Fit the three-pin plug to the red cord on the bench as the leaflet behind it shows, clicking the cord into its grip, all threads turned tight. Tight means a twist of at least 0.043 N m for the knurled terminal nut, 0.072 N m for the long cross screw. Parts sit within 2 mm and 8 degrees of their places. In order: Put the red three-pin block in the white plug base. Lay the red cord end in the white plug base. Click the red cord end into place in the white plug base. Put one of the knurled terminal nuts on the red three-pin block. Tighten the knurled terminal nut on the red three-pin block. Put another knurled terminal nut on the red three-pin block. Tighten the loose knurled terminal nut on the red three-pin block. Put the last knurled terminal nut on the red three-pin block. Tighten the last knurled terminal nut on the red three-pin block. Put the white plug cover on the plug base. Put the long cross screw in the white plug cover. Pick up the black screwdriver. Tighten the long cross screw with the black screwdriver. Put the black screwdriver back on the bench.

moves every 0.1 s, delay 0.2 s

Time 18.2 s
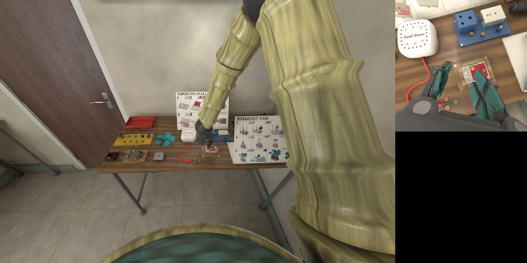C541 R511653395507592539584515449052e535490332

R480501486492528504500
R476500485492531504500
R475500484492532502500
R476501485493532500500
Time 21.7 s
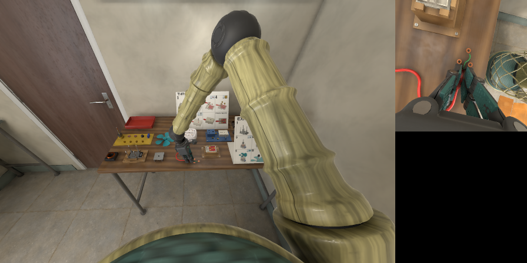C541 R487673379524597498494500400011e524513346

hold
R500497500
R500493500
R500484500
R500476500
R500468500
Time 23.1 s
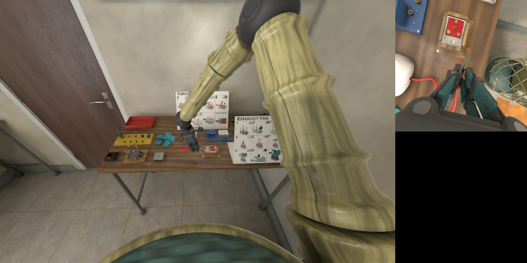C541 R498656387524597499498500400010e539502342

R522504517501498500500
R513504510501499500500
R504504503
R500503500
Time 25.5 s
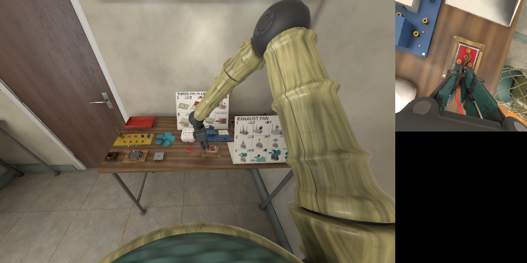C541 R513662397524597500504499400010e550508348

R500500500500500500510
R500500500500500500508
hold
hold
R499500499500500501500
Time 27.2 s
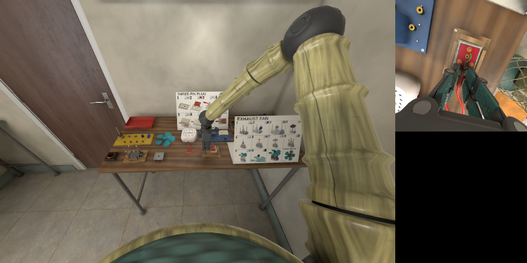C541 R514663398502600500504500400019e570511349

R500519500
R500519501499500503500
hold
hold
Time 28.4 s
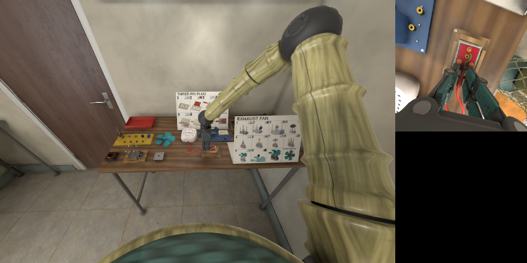C541 R514662397503600499507499400019e573510348

R517493517497456498500
R518500520496452498500
R518501520495452498500
R519500518495452499500
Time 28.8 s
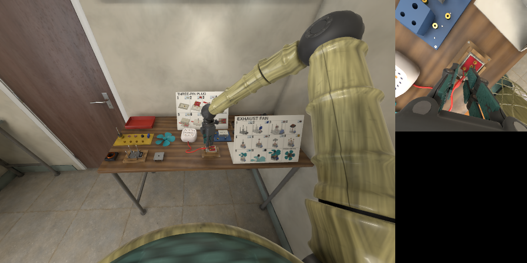C541 R519656402504600498548497412022e583514348

R518499518495452499504
R518499519494452499500
R518500519494453499500
R518500519493453500500
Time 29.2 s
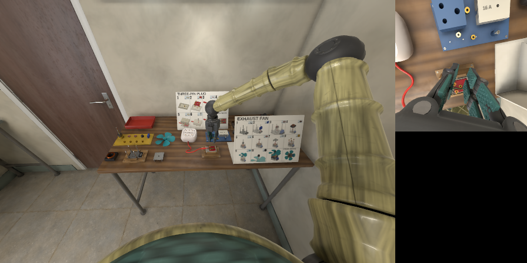C541 R527656410508600495593491465025e595525350

R518499519492452500503
R518500518492452501500
R517503518492455501500
R516508517492458501500
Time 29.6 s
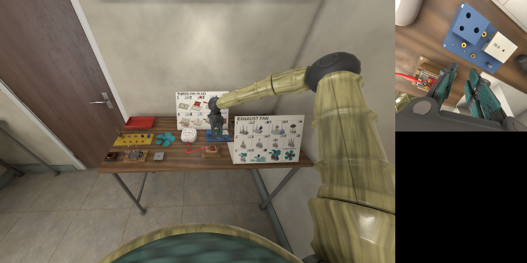C541 R535656419513599492593491535029e601535352

R512512512493468501500
R506512506497484500500
R502508501499495500500
R499503499500499500500
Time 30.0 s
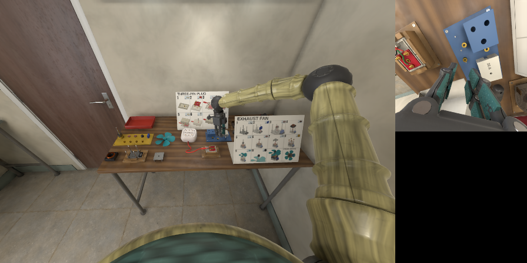C541 R542659425516598489558500582029e603543354

R499501499
hold
hold
hold
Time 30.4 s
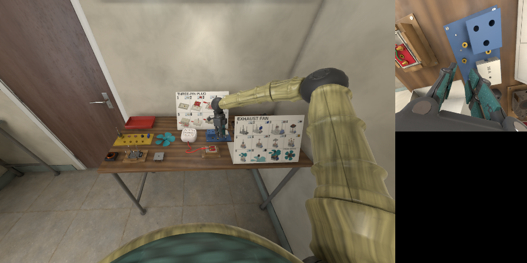C541 R543661426517598489554500584029e603545354

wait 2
R500502500500500500497
R500506500500500500492
R500512499
R499516499500500499500
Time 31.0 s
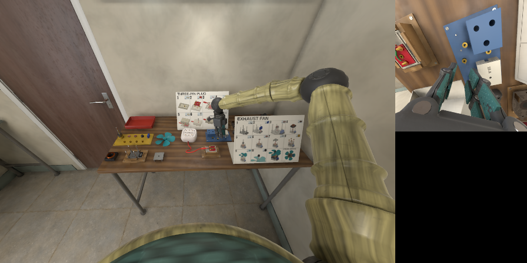C541 R543661426517598489554500584026e603545355

R499516500
R499514500
R500510500
R500505500
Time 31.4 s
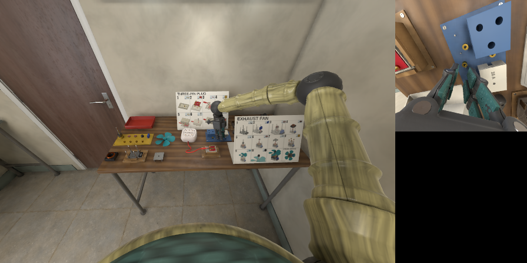C541 R542667426518598489554500584021e602548356

R500501500
R500500500500500500479
hold
hold
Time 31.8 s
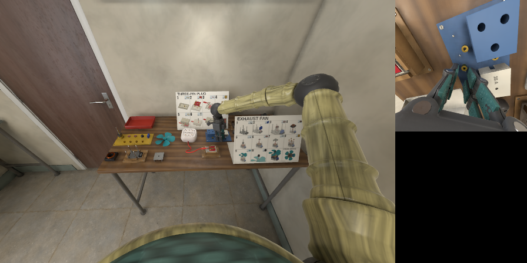C541 R542670426518598489554500584021e601550357

hold
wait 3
R499495500
R499489500
R500480499
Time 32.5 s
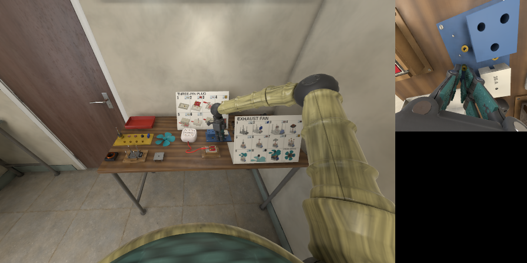C541 R543670426518598489554500584010e601550357

R499474499500498501500
R495470496499488503500
R491471493498476505500
R489481491498466506500
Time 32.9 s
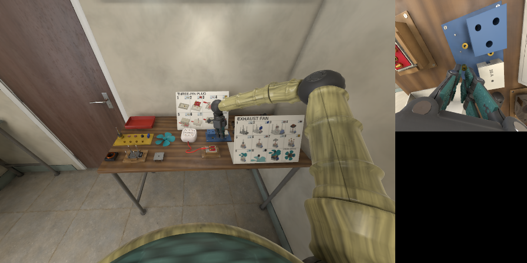C541 R542663426517598489553500585010e603546355

R487492490499461507500
R486499490499459507500
R486500490499458506500
R486500490500458505500
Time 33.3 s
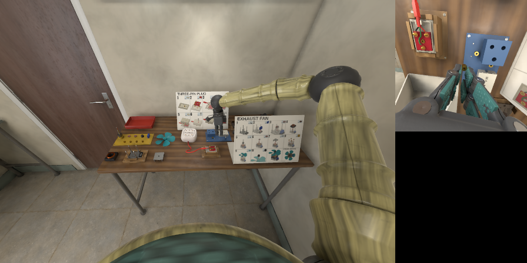C541 R538654422513599494510504599010e609543352

R486500489501458505500
R486499489502458505500
R486500490503458503500
R486500490503458503500
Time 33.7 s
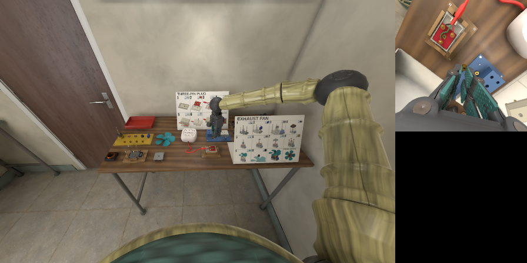C541 R532654418506600501449503586010e614545350

R485500489504457502500
R486500489505458501500
R486500489505458500500
R486499490506458500500
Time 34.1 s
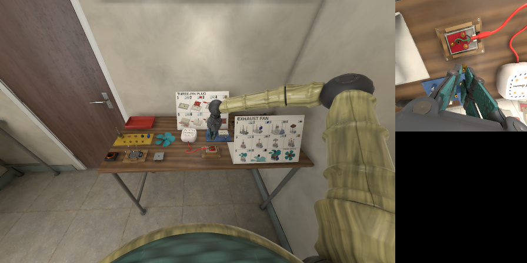C541 R526654414499600507408496540010e618547348

R486500490507459500500
R487502490507461499500
R488503491506465498500
R493504495504478499500
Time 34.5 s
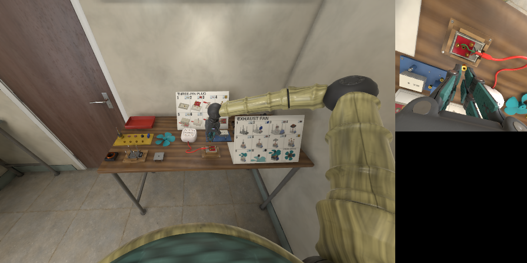C541 R520654409492599514402496479010e621548347

R497505498502491500500
hold
hold
R500500500
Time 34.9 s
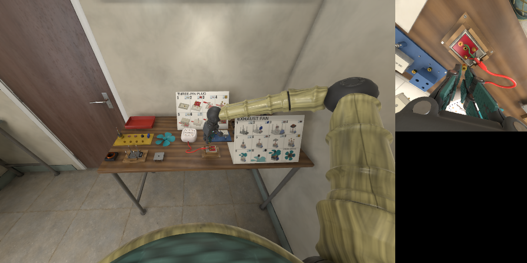C541 R517656407488598517416500446010e621549347

hold
hold
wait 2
R500500498
R501501497
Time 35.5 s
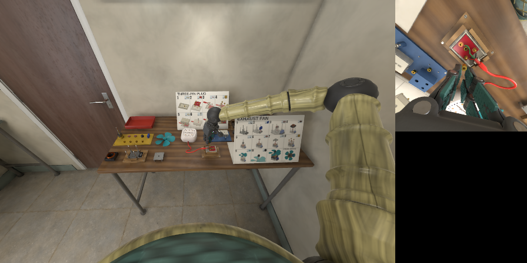C541 R517656407488598517416499447010e621549347

R503502495
R504503494
R504505494
R502506496
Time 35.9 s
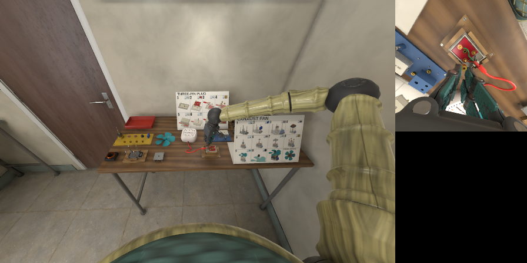C541 R518657405488598518415500447010e622549346

R500506498
R499505500
R500504500
R500503500
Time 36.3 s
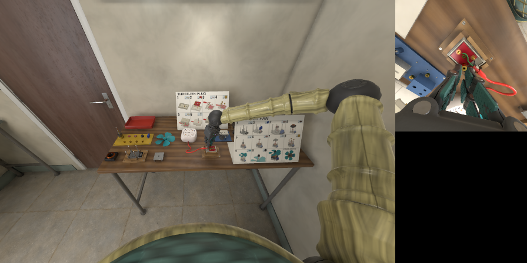C541 R519660404488598517415499447010e623550346

hold
hold
R502501501500519499500
R505501502500537499500
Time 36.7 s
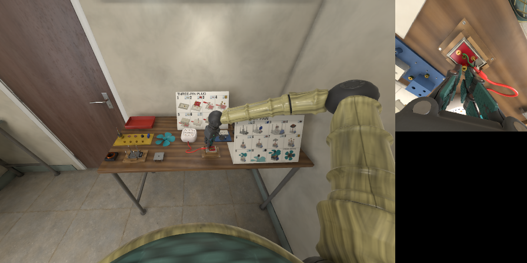C541 R519660404488598518415500447010e623551346

R506501501500546499500e488496506
R507501500500548500500
R507501499500549500500
R508501498500550500500
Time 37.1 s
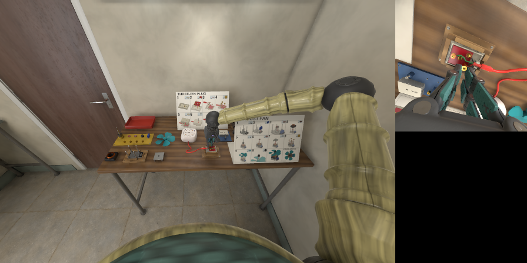C541 R521660405500598520400500496010e620549348

R507501497500552500500
R506501495500554500500e487501507
R505501494500556500500e488503507
R504501493500556500500e489503506
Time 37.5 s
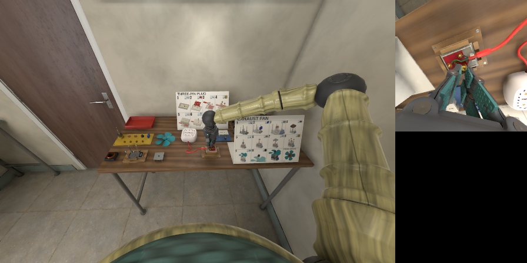C541 R525661404513598515424500565010e614547350

R502501492500556500500e490502505
R501501491500556500500e495503503
R499501491500556500500
R497501492500556500500
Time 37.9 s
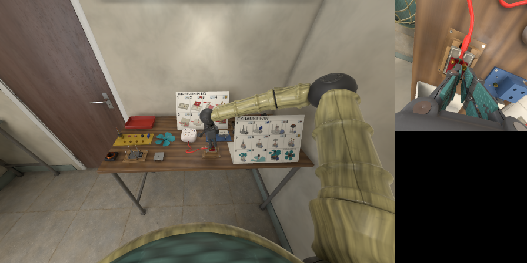C541 R526660401520598500497500600010e610548352

R496501493500556500500
R494501494500556500500
R493501495500556500500
R492502496500556500500
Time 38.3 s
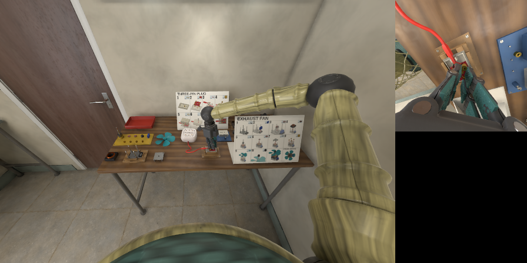C541 R525661397514598485571500570010e609548353

R492502498500556500500
R492502499500556501500
R492502501500555501500e510496494
R492502503500554500500e508493494
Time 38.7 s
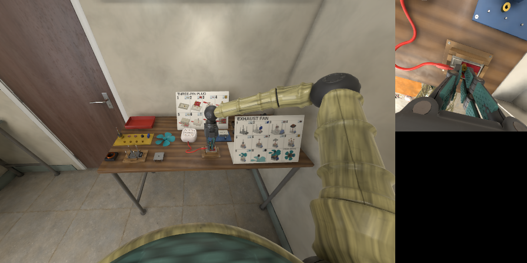C541 R521661396499598480600500495010e611547352

R493502504500553500500
R494502505500552500500
R496501505500549501500
R497501505500540501500
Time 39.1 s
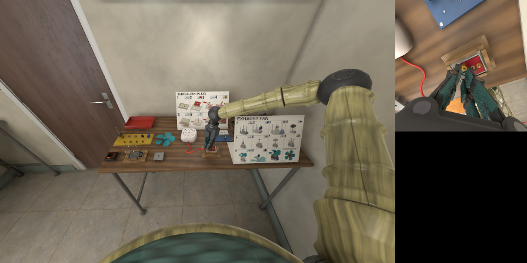C541 R518661398485598487566500425010e614544349

R498502504500528500510
R499502502500514500506
R499500500500505500500
R500500500
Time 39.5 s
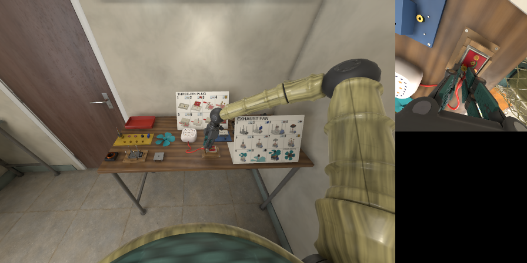C541 R517661400480598496520501402020e612537348

hold
hold
R500499497500481500500
R501498495500462501500
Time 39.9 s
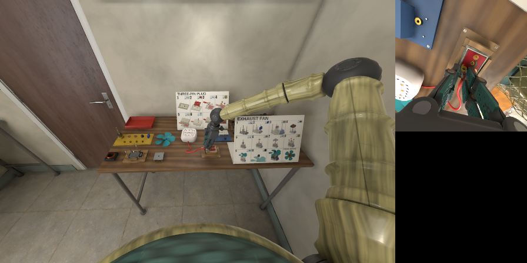C541 R517661400480598497518500402016e612536347

R504499494499453501500
R505498495499451500500
R505498495499449500500
R505499496499447500500
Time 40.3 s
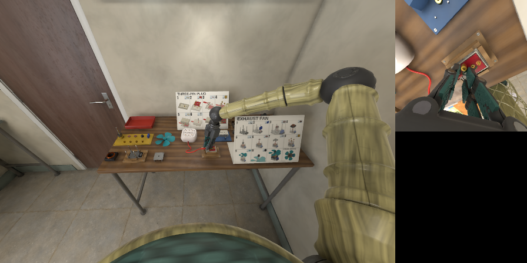C541 R518660397484598486566500425016e615542348

R507499497499446500500
R508500499499445500500
R508500501499444500500
R507500502499444499500
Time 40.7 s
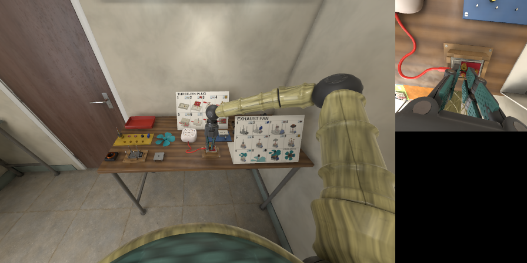C541 R521660396498597478600500494016e613548351

R506499504499445499500e491503505
R505499505499445499500
R504500506499444499500
R503499507499444499500
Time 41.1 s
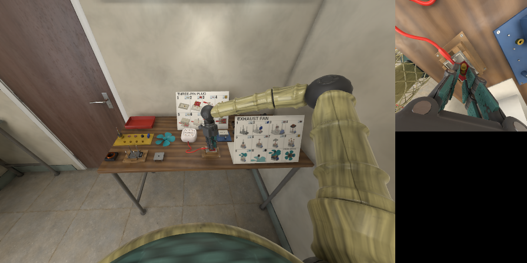C541 R525660397516597482572501569016e609549353

R501499507500444499500
R500499507500444499500
R499499507500445498500
R497500507501445499500e509498495
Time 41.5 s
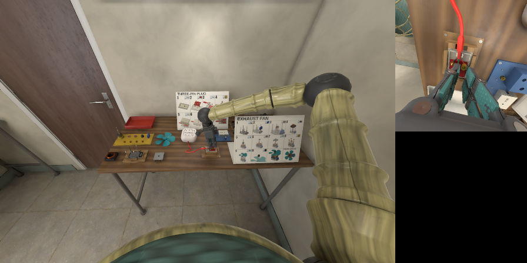C541 R526660400525597500498500600016e607548354

R495500506501444499500e514499493
R494499505501444499500e518499491
R493499504500445499500e518500491
R493500502500446500500e517497490
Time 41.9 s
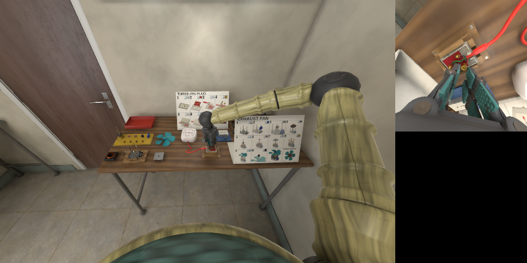C541 R524660403518596520425500566016e611546352

R493501500501449500500e506478490
R493502499501452500500e491458491
R493500498501455500500e480454493
R495499498500463500500e488470494
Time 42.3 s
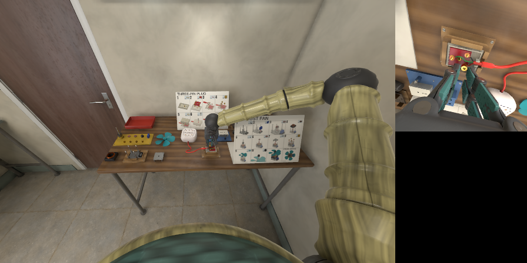C541 R521660404499596528400500494016e616543348

R497499499500473500483e500491496
R500501500500486500500
R500501500
hold
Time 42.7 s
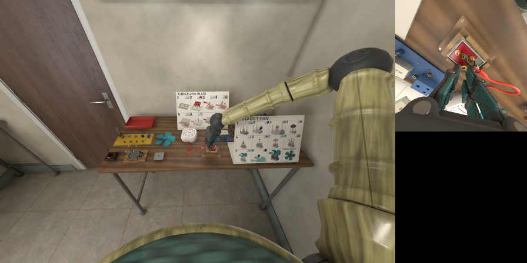C541 R519660404486596525415501448011e611530345

R499501499500500500500
hold
hold
R502501501500516500500
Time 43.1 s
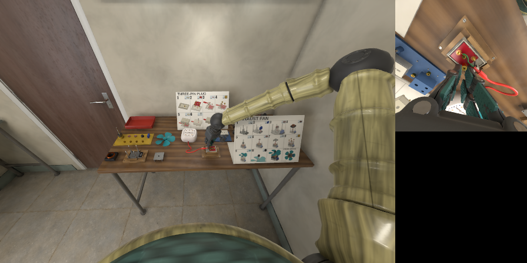C541 R519660404485596525415501447010e612530345

R504501501500532500500
R505501501500542500500e494509507
R505501500500546500500e510535509
R507501500500549500500e506533510
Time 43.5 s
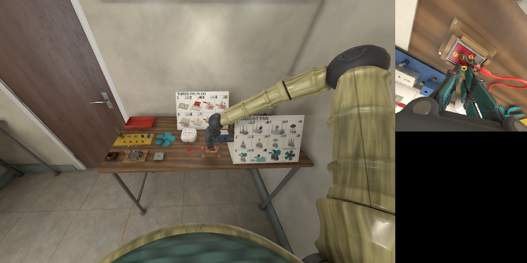C541 R521660404493596528404500474010e609529346

R508501499500552501500e492516510
R506501497500554500500e481506511
R505501495500556499500e478503511
R505501494500557499500e480503510
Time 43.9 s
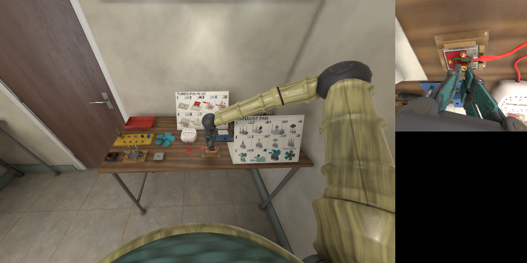C541 R523660404512596525411500545010e610538349

R504501494500557500500
R503501493501556500500
R501501493501556499500
R499501492500557499500
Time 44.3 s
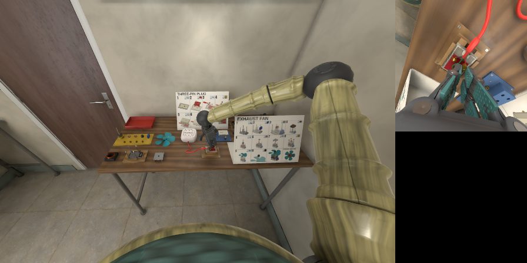C541 R525660401527596507472500596010e602540353

R498501493500557500500
R497501493500556500500
R496501494500556500500
R494501495500557500500
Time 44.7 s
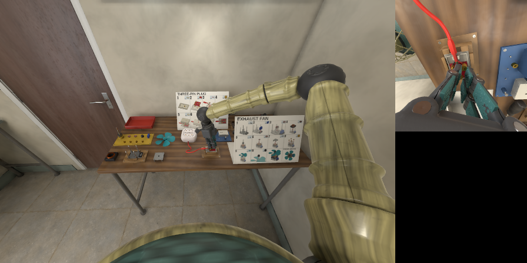C541 R525660398524596485552500585010e599542355

R493501497500557500500
R493501498500556500500
R493501499500556500500
R493501501500557500500
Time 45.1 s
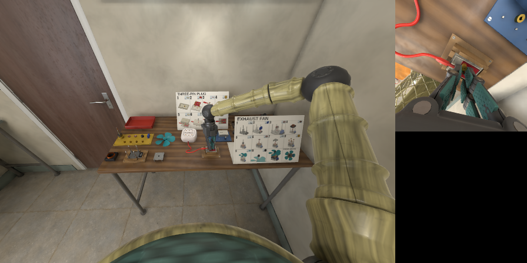C541 R522660397505596472598500520010e603543354

R493501502500557500500
R494501503500556501500
R495501505500555501500
R496501505500551500500
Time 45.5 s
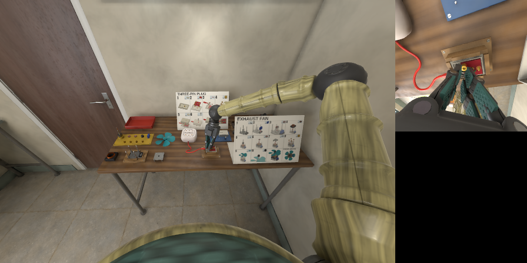C541 R519660397483596477581500441010e609540351

R497502504500541500500e497482494
R498501503500529500510e498487495
R500501501500515500506
hold
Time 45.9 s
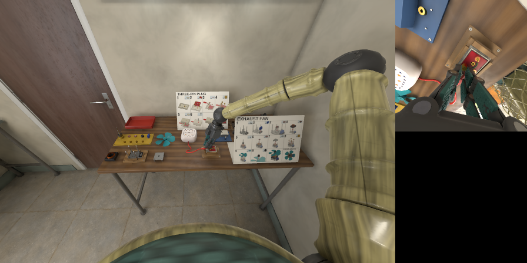C541 R518660400472596493527501404010e610531347

R499500500
hold
hold
hold
